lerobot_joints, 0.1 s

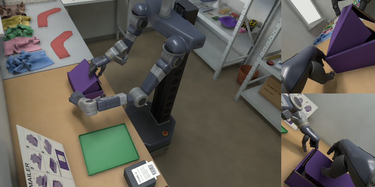R joints -10 28 -37 116 -21 -85 33, 484 27 159, 46 8 -88, 87 16 47, 27, tips 15 18 124, 15 77 125, 7 43 74, -10 40 66, -21 39 59. L joints 11 51 -6 49 65 -91 -73, 605 97 53, 1 -41 -91, -27 88 -40, 17, tips 14 -24 124, 15 -70 126, 6 -43 74, -10 -40 66, -21 -39 60. Torso joints 532. Base. Camera 771 1018 1087, -37 -59 -72, -89 45 10
{"right_j1.pos": -10.1, "right_j2.pos": 28.2, "right_j3.pos": -37.2, "right_j4.pos": 116.0, "right_j5.pos": -20.9, "right_j6.pos": -85.4, "right_j7.pos": 32.7, "right_grip.pos": 29, "right_thumb_x.pos": 15.1, "right_thumb_y.pos": 17.5, "right_thumb_z.pos": 124.3, "right_index_x.pos": 15.4, "right_index_y.pos": 76.7, "right_index_z.pos": 125.3, "right_middle_x.pos": 6.5, "right_middle_y.pos": 43.3, "right_middle_z.pos": 74.4, "right_ring_x.pos": -9.7, "right_ring_y.pos": 40.1, "right_ring_z.pos": 65.6, "right_little_x.pos": -21.5, "right_little_y.pos": 38.9, "right_little_z.pos": 59.1, "left_j1.pos": 11.0, "left_j2.pos": 50.7, "left_j3.pos": -5.9, "left_j4.pos": 49.1, "left_j5.pos": 64.9, "left_j6.pos": -90.8, "left_j7.pos": -72.7, "left_grip.pos": 18, "left_thumb_x.pos": 14.5, "left_thumb_y.pos": -24.0, "left_thumb_z.pos": 123.9, "left_index_x.pos": 14.6, "left_index_y.pos": -69.7, "left_index_z.pos": 126.0, "left_middle_x.pos": 6.1, "left_middle_y.pos": -43.1, "left_middle_z.pos": 73.8, "left_ring_x.pos": -9.8, "left_ring_y.pos": -40.2, "left_ring_z.pos": 66.1, "left_little_x.pos": -21.1, "left_little_y.pos": -38.8, "left_little_z.pos": 59.8, "t1.pos": 531.8, "forward.pos": 0.0, "left.pos": 0.0, "turn_left.pos": 0.0}

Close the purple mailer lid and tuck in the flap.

{"right_j1.pos": -9.9, "right_j2.pos": 28.1, "right_j3.pos": -37.3, "right_j4.pos": 115.6, "right_j5.pos": -21.0, "right_j6.pos": -84.8, "right_j7.pos": 32.6, "right_grip.pos": 28, "right_thumb_x.pos": 15.5, "right_thumb_y.pos": 18.9, "right_thumb_z.pos": 124.3, "right_index_x.pos": 15.5, "right_index_y.pos": 76.3, "right_index_z.pos": 125.5, "right_middle_x.pos": 6.5, "right_middle_y.pos": 43.3, "right_middle_z.pos": 74.5, "right_ring_x.pos": -9.8, "right_ring_y.pos": 40.2, "right_ring_z.pos": 65.7, "right_little_x.pos": -21.0, "right_little_y.pos": 38.8, "right_little_z.pos": 58.6, "left_j1.pos": 10.9, "left_j2.pos": 50.8, "left_j3.pos": -5.9, "left_j4.pos": 49.1, "left_j5.pos": 64.9, "left_j6.pos": -90.8, "left_j7.pos": -72.8, "left_grip.pos": 18, "left_thumb_x.pos": 14.6, "left_thumb_y.pos": -24.1, "left_thumb_z.pos": 123.9, "left_index_x.pos": 14.5, "left_index_y.pos": -69.0, "left_index_z.pos": 125.9, "left_middle_x.pos": 6.0, "left_middle_y.pos": -43.2, "left_middle_z.pos": 73.9, "left_ring_x.pos": -9.9, "left_ring_y.pos": -39.8, "left_ring_z.pos": 65.8, "left_little_x.pos": -20.8, "left_little_y.pos": -38.7, "left_little_z.pos": 59.8, "t1.pos": 531.7, "forward.pos": -0.1, "left.pos": 0.0, "turn_left.pos": 0.0}
